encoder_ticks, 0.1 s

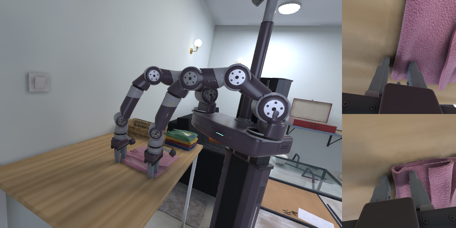R joints 9 69 10 79 -12 27 50, 481 -279 16, -9 -8 -99, -74 -66 12, 36. L joints -42 57 29 74 20 21 -26, 353 -106 17, -9 -8 -99, -75 -65 12, 34. Torso joints 779. Base. Camera 637 567 463, -44 -88 -19, -90 42 14
2154,2831,2161,2949,1912,2351,2617,36,1576,2698,2383,2892,2274,2285,1752,34,779,0,0,2048

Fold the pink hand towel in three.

2154,2833,2161,2948,1915,2350,2615,36,1576,2701,2382,2890,2272,2285,1754,34,779,0,0,2048
